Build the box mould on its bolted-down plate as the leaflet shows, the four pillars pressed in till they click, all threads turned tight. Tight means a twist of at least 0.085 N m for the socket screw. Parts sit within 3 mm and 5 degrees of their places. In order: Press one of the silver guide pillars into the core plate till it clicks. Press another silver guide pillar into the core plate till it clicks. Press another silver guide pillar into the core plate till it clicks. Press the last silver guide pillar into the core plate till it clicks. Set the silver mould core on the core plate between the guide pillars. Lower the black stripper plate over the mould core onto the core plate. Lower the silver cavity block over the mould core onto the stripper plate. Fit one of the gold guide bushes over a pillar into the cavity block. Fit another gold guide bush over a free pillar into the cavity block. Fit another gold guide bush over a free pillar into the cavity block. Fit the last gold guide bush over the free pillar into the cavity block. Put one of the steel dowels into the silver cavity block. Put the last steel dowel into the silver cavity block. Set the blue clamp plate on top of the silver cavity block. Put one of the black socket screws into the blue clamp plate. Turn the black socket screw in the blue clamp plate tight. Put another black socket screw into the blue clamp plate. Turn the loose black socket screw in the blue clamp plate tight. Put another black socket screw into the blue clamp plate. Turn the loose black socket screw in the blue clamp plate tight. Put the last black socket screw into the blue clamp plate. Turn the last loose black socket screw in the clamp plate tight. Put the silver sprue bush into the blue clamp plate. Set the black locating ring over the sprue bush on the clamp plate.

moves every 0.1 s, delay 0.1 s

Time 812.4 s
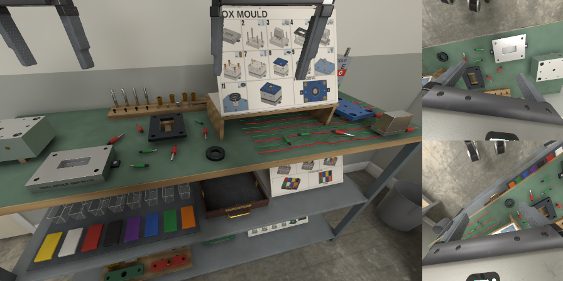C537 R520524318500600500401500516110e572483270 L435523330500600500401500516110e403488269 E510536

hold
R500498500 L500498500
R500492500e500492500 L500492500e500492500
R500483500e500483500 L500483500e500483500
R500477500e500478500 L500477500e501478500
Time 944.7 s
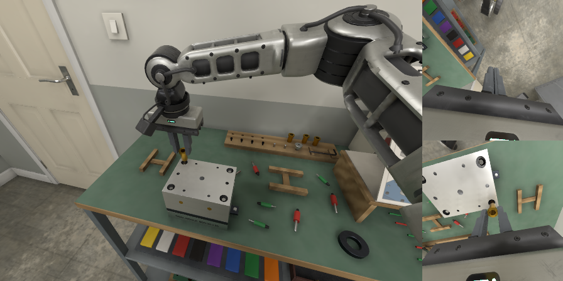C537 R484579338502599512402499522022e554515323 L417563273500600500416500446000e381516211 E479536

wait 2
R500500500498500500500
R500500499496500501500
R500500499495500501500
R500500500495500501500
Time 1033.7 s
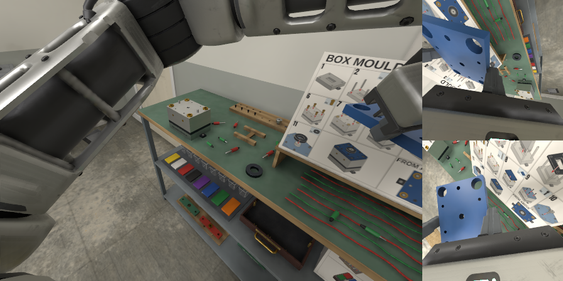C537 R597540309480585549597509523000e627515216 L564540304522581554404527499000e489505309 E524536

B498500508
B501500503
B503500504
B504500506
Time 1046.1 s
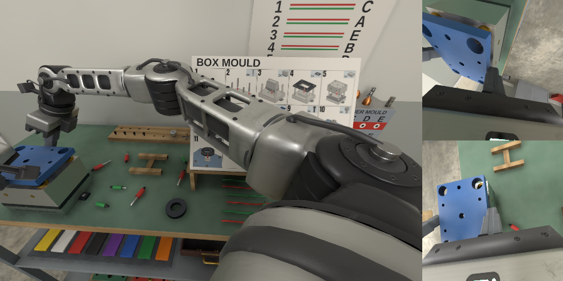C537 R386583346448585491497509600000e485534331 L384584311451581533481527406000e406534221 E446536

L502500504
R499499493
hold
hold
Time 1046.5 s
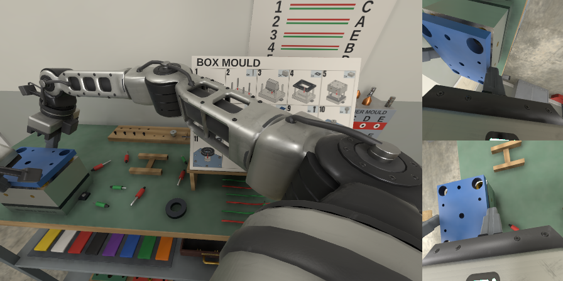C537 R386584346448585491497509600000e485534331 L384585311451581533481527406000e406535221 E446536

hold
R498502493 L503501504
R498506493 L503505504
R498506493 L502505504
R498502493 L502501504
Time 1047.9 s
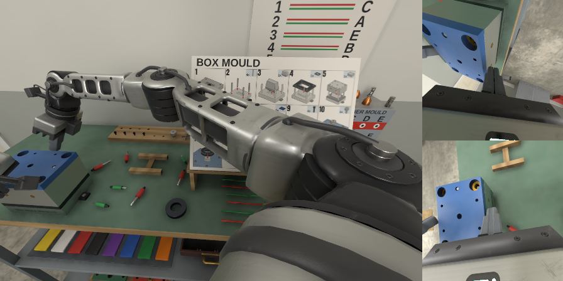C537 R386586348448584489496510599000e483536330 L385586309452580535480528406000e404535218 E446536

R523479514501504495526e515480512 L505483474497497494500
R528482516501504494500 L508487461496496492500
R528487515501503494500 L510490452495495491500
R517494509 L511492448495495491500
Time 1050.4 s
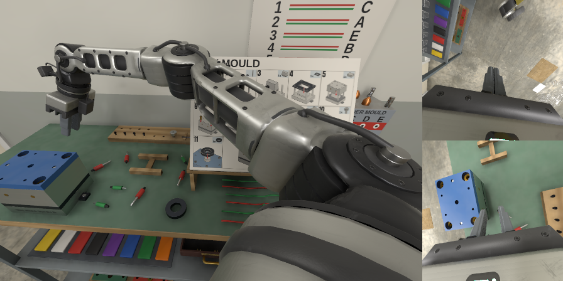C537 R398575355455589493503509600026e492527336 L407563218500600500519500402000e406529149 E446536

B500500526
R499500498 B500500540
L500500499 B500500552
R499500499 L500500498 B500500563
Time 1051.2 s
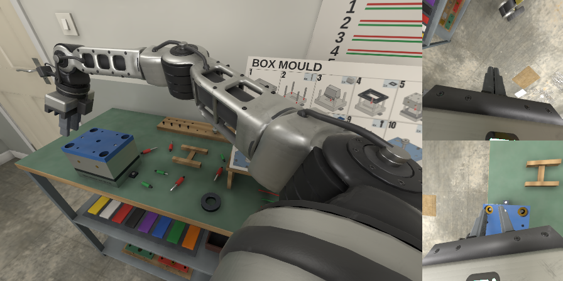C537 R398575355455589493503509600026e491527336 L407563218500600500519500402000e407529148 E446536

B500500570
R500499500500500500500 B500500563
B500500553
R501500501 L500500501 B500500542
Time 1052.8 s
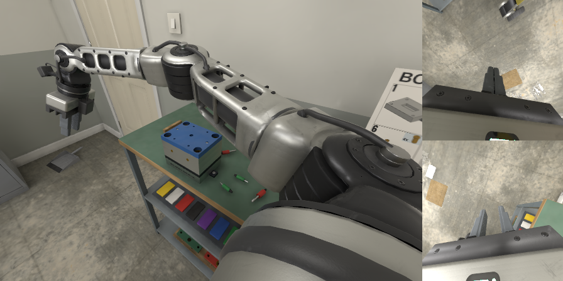C537 R398575355455589493503509600026e491528336 L407563218500600500519500402000e406529149 E446536

B569500501
B569500501
B566500501
L500500500500501500500 B562500500
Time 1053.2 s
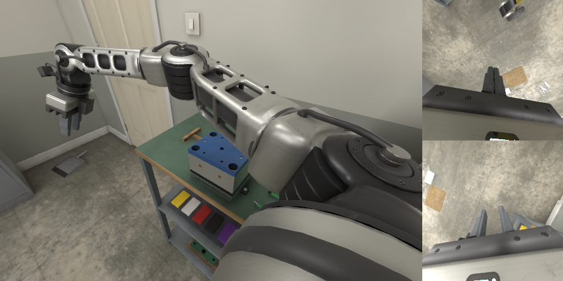C537 R398575355455589493503509600026e492528336 L407563218500600500519500402000e407529148 E446536

B558500500
B552500501
B544500501
B535500500
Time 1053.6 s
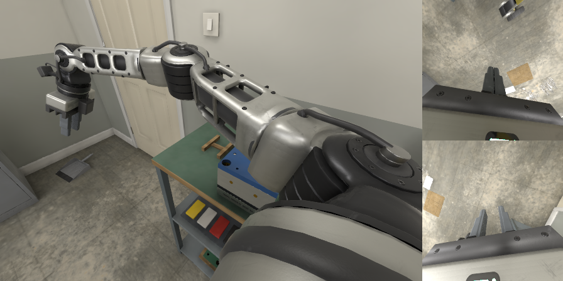C537 R398575355455589493503509600026e489528337 L407564218500600500519500402000e404529150 E446536

B525500500
B515500500
B506500499
B501500493
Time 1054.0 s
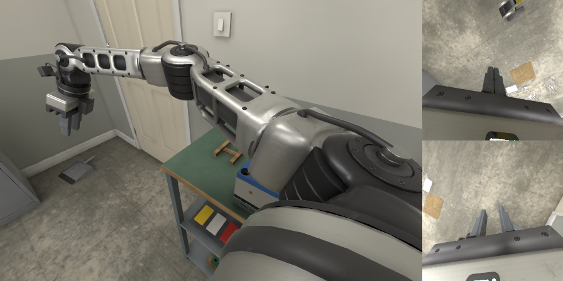C537 R398575355455589493503509600026e491528336 L407564218500600500519500402000e406529149 E446536

B500500483
B500500470
R501500502500501500500 L500500502 B500500458
B500500448
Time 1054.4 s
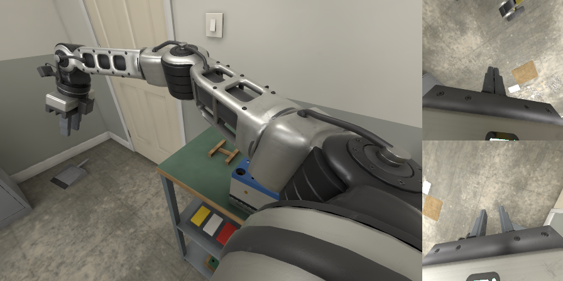C537 R398575355455589493503509600026e492528336 L407564218500600500519500402000e406529149 E446536

B501500439
B501500432
R501501500 B500500427
R501500500 B500500423
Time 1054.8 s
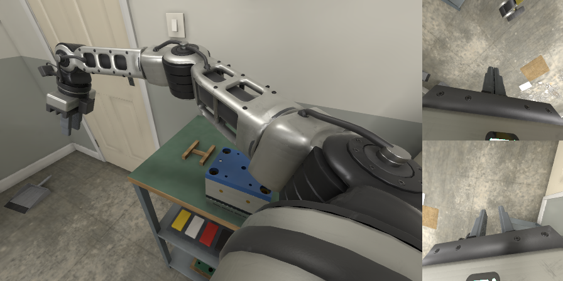C537 R399575355455589494503509600026e492527336 L407564218500600500519500402000e406529149 E446536

B500500421
R500500500 B500500422
B500500424
B500500428
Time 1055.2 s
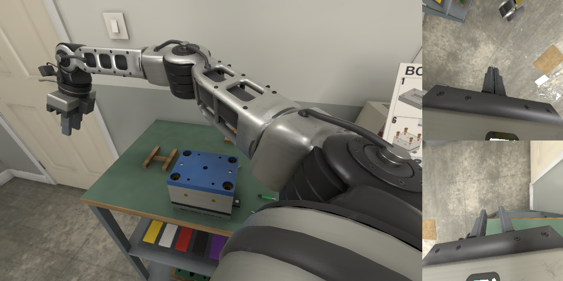C537 R399575355455589493503509600026e492527336 L407564218500600500519500402000e406529149 E446536

B500500434
L500500500 B500500443
R499500499 B500500452
B500500462
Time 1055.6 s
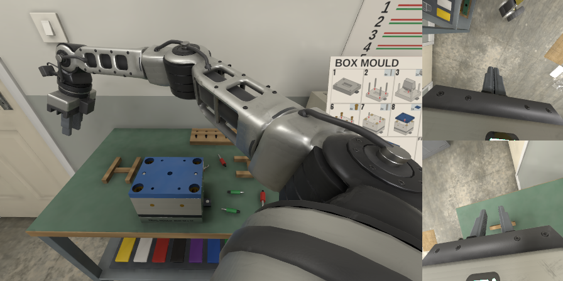C537 R399575355455589493503509600026e495527337 L407563218500600500519500402000e405529151 E446536

R499500499 L500500499 B500500474
B500500486
R498500498
R499500499 L500500499
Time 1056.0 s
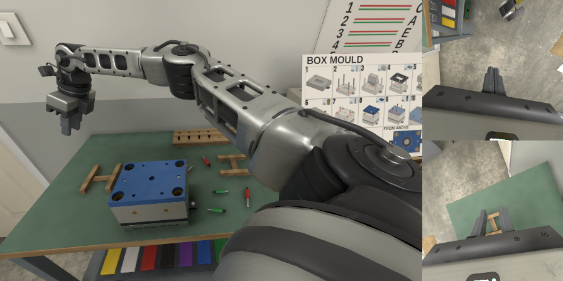C537 R398575355455589493503509600026e492527336 L407563218500600500519500402000e406529149 E446536

hold
hold
hold
R514505508500502497500
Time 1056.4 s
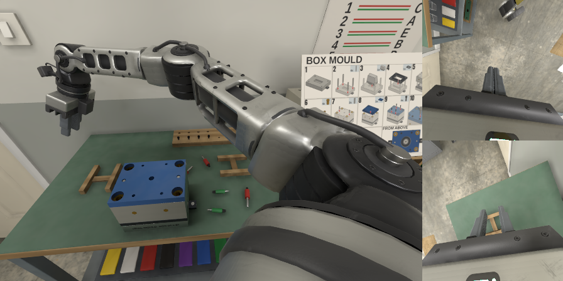C537 R398575355455589493503509600026e492527336 L407563218500600500519500402000e406529149 E446536

R529510516500504495500
R540514523499505493500
R545515525499506492500
R547516525499507491500
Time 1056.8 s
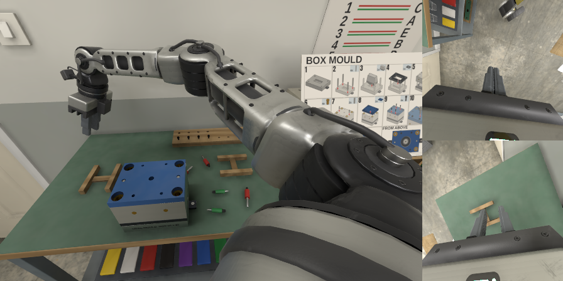C537 R411579362462592495510509599026e499527340 L407563218500600500519500402000e406529149 E446536

R547515525499506491500
R547516525500506491500
R546516525500506491500
R546515525499507491500
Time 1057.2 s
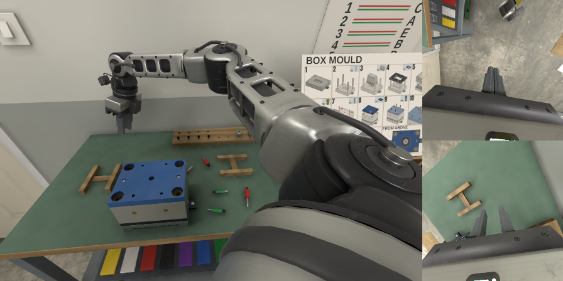C537 R428585372472596498519507598026e510528346 L407563218500600500519500402000e406529149 E446536

R547516526499507491500
R547516526499506491500
R547516525500506491500
R547515525500506491500e513501503
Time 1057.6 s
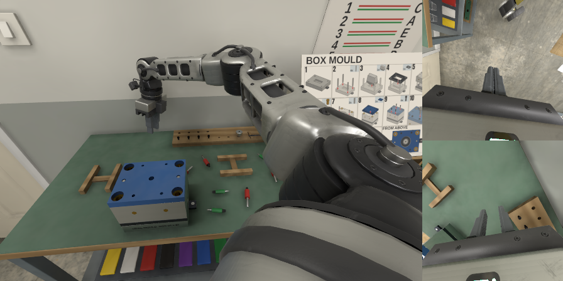C537 R448592384484599499529505595026e519530348 L407563218500600500519500402000e406529149 E446536

R545515524500506491500
R535516519500506492500
R524518512499505494500
R511512506500502496500
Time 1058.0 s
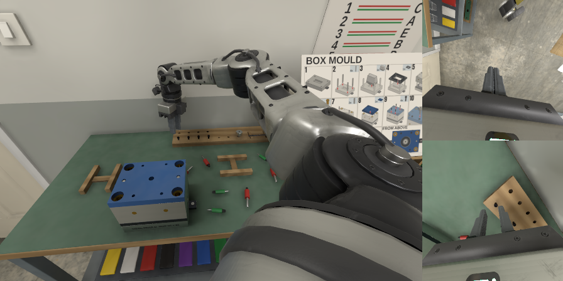C537 R466599394497600500538501592026e524532349 L407564218500600500519500402000e406529149 E446536

R503504502
hold
hold
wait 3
R497506500500499501500
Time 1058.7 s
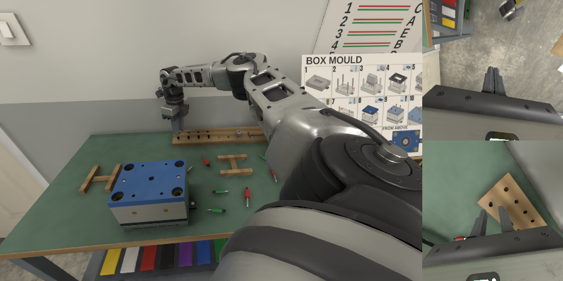C537 R469602395500600500540500592026e523533349 L407564218500600500519500402000e406529149 E446536

R495513500
R496516500500499500500
R497514500
R499509500500499500500
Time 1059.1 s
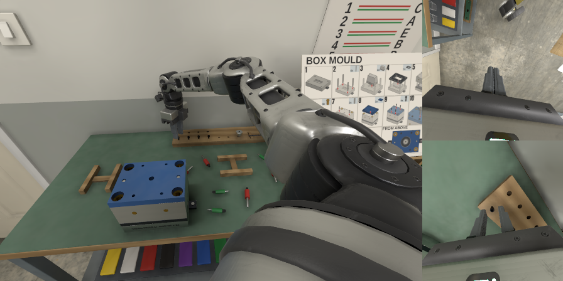C537 R468607395500600500539500592026e521535349 L407564218500600500519500402000e406529149 E446536

hold
R500501500
R500500500500500500474
hold
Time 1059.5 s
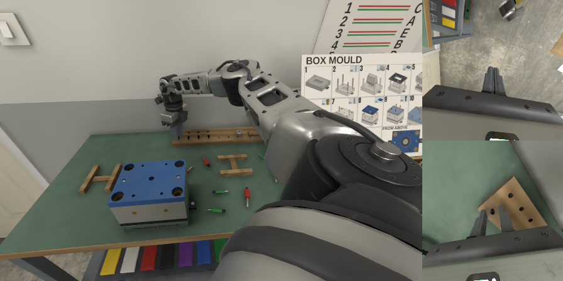C537 R467609395500600500538500592026e520537349 L407564218500600500519500402000e406529149 E446536

hold
hold
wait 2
R500492500
R500485500
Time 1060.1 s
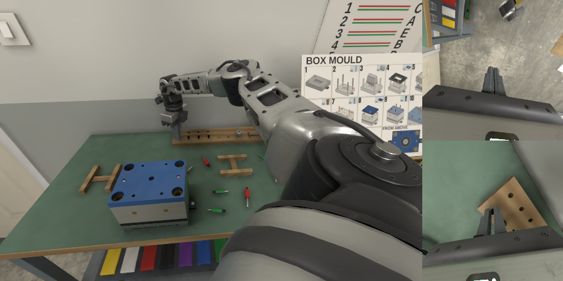C537 R467608395500600500538500592008e520537349 L407564218500600500519500402000e406529149 E446536

R500487500
R500493497500499500500
R498489488500494500500
R496482476500487500500
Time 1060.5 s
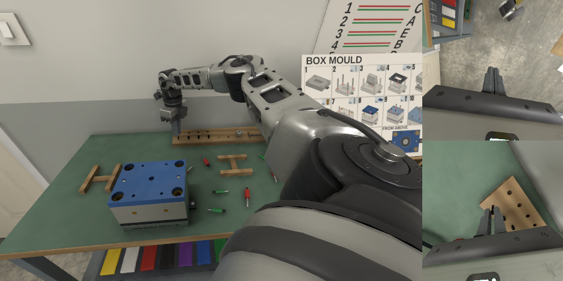C537 R467604395500600500538500593008e522534349 L407564218500600500519500402000e406529149 E446536

R494478463500482500500
R493478454499480500500
R493479451499480499500
R493479450499479499500
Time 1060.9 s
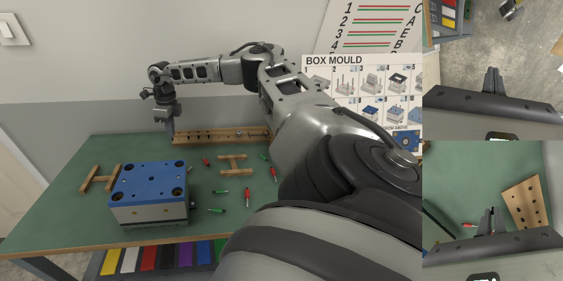C537 R465594378500600500511500599008e530529350 L407564218500600500519500402000e406529149 E446536

R492478450499479500500e508488498
R492478450499479500500e505486497
R493479450499479500500
R492479451499479500500
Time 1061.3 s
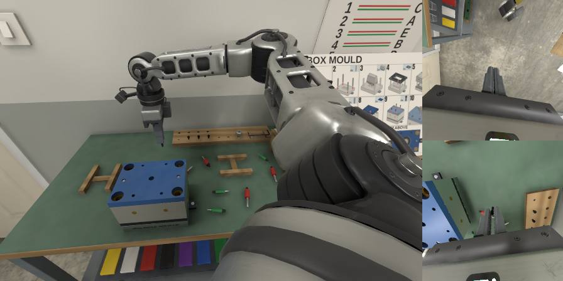C537 R462585357500600500480500598008e534523349 L407563218500600500519500402000e406529149 E446536

R492478451499479500500
R492480452500479500500
R494489461500481500500
R496498472499485500500
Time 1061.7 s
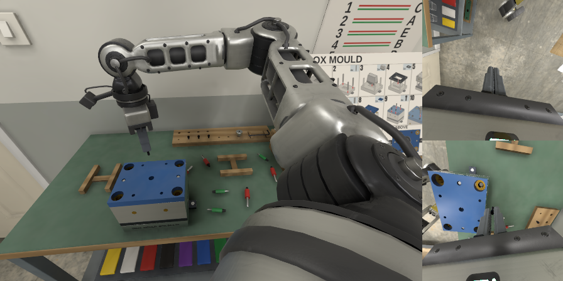C537 R460576336499600501451499587008e532519348 L407563218500600500519500402000e406529149 E446536

R498502486499491500500
R499501495
hold
hold
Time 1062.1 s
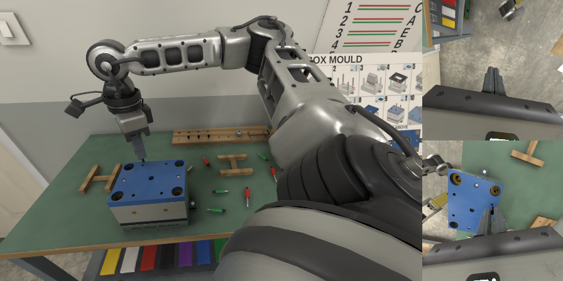C537 R459576331499600500441500581008e529519348 L407563218500600500519500402000e406529149 E446536

hold
R498502499
R497504498
R498505498
R500505500
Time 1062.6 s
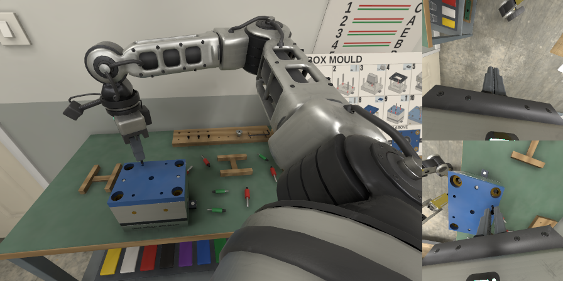C537 R458577330500600500442500581008e529519348 L407563218500600500519500402000e406529149 E446536

R500505500
R500505500
hold
R500501500
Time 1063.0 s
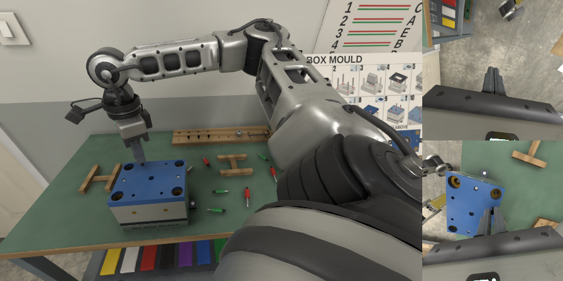C537 R458579330500600500442500581008e528520348 L407563218500600500519500402000e406529149 E446536

hold
hold
R500504500e500499500
R500508500e499499500
R500508500
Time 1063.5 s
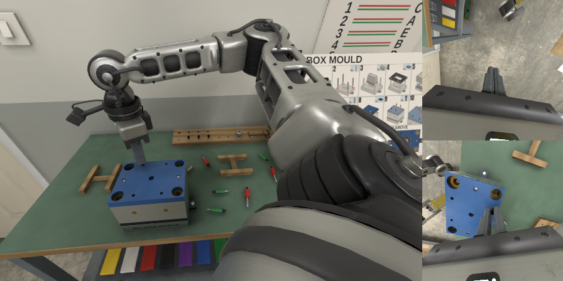C537 R458581330500600500442500581008e528520348 L407563218500600500519500402000e406529149 E446536

R500507500500503500500
R500504500500519500500
R500502500500537500500
R500502500500546500500
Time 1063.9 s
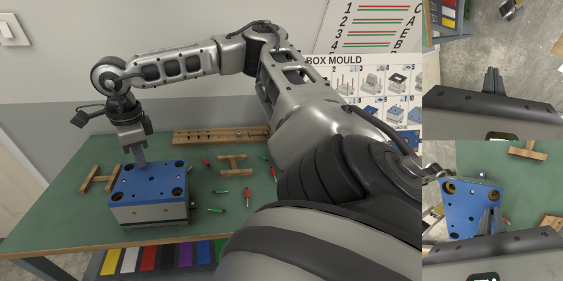C537 R458583330499600500458500591008e528520348 L407564218500600500519500402000e406529149 E446536

R500502500500545500500e499494498
R500502500500529500500
R500502500500511500510
R500502499499502500507
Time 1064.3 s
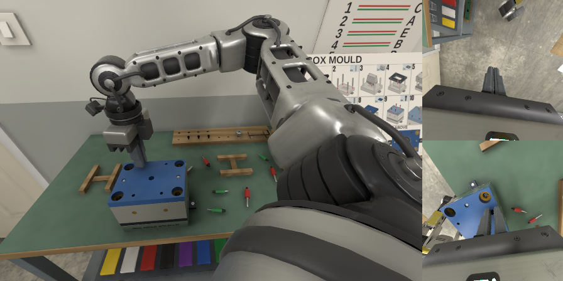C537 R458583330499600500507500600008e528518347 L407563218500600500519500402000e406529149 E446536

hold
R500500500500500500500
R501500500
R507501500500499499500
R512502500500497499500
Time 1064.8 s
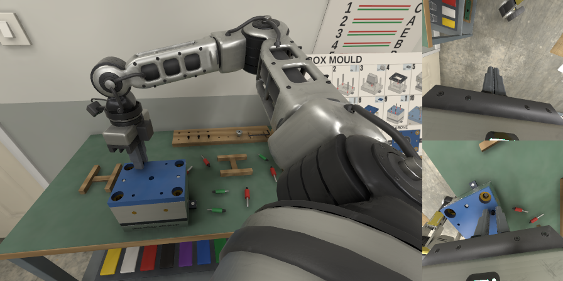C537 R458583330500600500508500600015e528518347 L407563218500600500519500402000e406529149 E446536

R510502504500496500500
R502501507500497500500
R487500506500497500500
R476500502501497500500
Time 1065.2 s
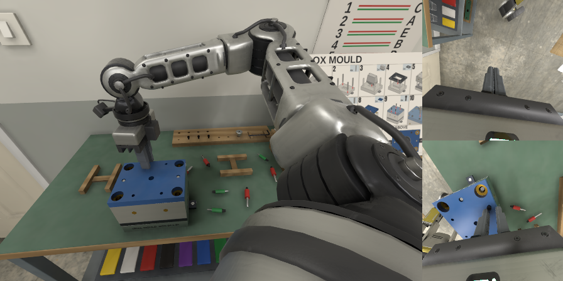C537 R462584331500600499503501600016e531519348 L407563218500600500519500402000e406529149 E446536

R477500497501497501500
R492500490501497501500
R512500490500497501500
R523499497500497501500
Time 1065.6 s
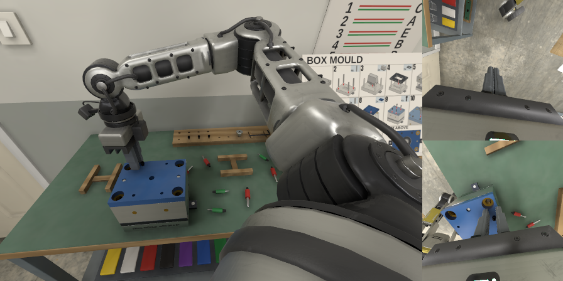C537 R455584329501600500498500600015e524519347 L407563218500600500519500402000e407529149 E446536

R521500503499497499500
R507499510499497499500
R487500509499497499500
R476501502500497500500
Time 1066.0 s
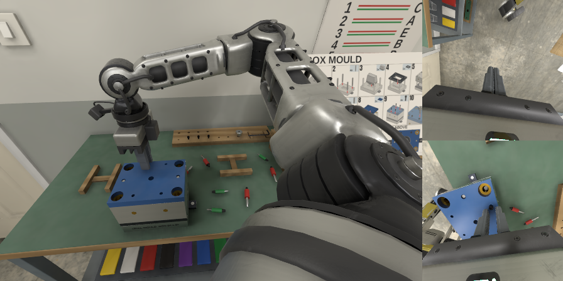C537 R461584331500600500494500600015e531520348 L407563218500600500519500402000e406529149 E446536

R480500495501497501500
R494500489501497501500
R513500491500497500500
R523500499500497500500
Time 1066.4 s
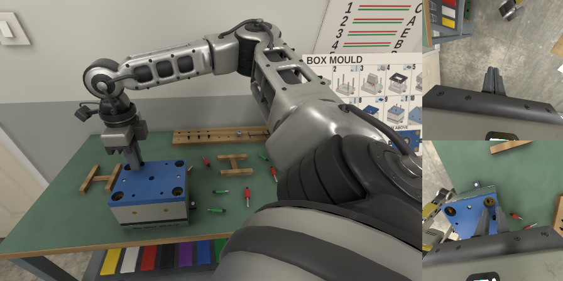C537 R455584329500600500489500599015e525519347 L407563218500600500519500402000e406529149 E446536

R521500506500497499500e520502502
R506500511500497499500e506498500
R487500508500497500500
R476501499499497500500
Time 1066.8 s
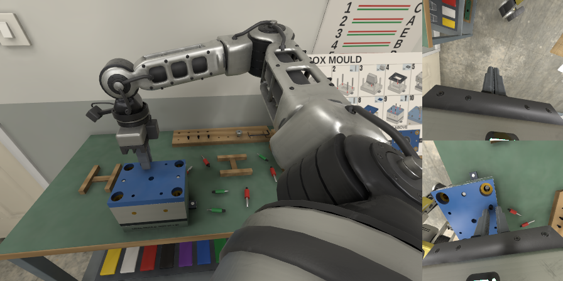C537 R461584332500600500484500599016e530520348 L407563218500600500519500402000e406529149 E446536

R480500493500497501500
R495500489501497501500
R513500493501497500500
R523499502500497500500
